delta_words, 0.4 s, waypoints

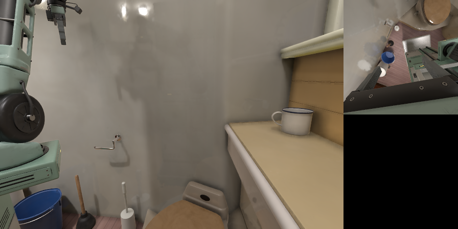R -504 -197 798, 0 100 0, 54 0 -84, 110. Camera 1064, -1 23 97, 100 4 0

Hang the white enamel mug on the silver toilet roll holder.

R right 133 down 32 near 33 tipaway 1 cw 5 tipright 6
